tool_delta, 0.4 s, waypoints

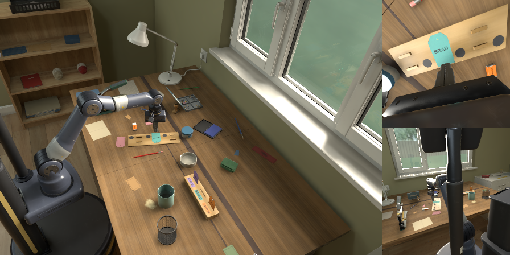R -144 1135 1255, -1 100 -2, -99 -1 -13, 0. Base. Camera 1929, 4 66 75, 100 -5 0

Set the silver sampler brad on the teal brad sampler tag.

R500498508500500500499 B500500500
